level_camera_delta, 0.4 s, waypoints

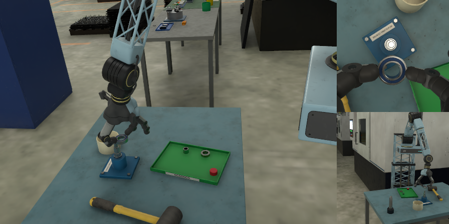R -217 584 905, -18 95 23, 71 -4 71, 38, tips 0 -33 159, 30 95 176, 0 29 160, -30 95 176. Camera 1591, -4 48 88, 100 9 0

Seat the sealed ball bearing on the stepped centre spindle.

R471512526500500500486t500517492i500500500m500474486r500500500
